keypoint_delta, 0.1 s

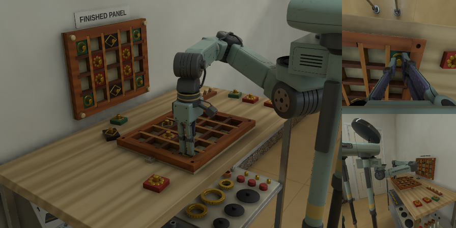R 38 500 968, -1 100 0, -54 0 -84, 12. Base. Camera 548, -1 38 93, 100 3 0

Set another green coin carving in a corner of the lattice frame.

R500501500506500509494500491 B500500500
